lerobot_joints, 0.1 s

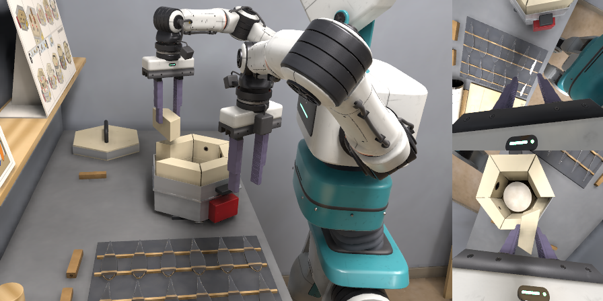R joints 117 35 -103 90 -68 94 112, 482 -175 1096, 0 -1 -100, 86 52 -1, 39. L joints 138 41 -111 134 -55 77 32, 278 140 1077, 0 0 -100, -77 -64 0, 53. Torso joints 390. Base. Camera 342 937 1493, -2 -92 -40, -100 -1 7
{"right_j1.pos": 117.1, "right_j2.pos": 34.5, "right_j3.pos": -103.1, "right_j4.pos": 89.8, "right_j5.pos": -68.2, "right_j6.pos": 93.5, "right_j7.pos": 112.1, "right_grip.pos": 31, "left_j1.pos": 138.1, "left_j2.pos": 40.9, "left_j3.pos": -110.7, "left_j4.pos": 133.5, "left_j5.pos": -54.9, "left_j6.pos": 76.7, "left_j7.pos": 31.8, "left_grip.pos": 41, "t1.pos": 390.1, "forward.pos": 0.0, "left.pos": 0.0, "turn_left.pos": 0.0}

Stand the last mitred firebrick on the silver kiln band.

{"right_j1.pos": 117.6, "right_j2.pos": 28.3, "right_j3.pos": -104.4, "right_j4.pos": 87.1, "right_j5.pos": -65.9, "right_j6.pos": 90.8, "right_j7.pos": 131.2, "right_grip.pos": 23, "left_j1.pos": 138.2, "left_j2.pos": 40.9, "left_j3.pos": -110.7, "left_j4.pos": 133.5, "left_j5.pos": -54.8, "left_j6.pos": 76.7, "left_j7.pos": 31.8, "left_grip.pos": 41, "t1.pos": 389.6, "forward.pos": -0.2, "left.pos": 0.0, "turn_left.pos": 0.0}
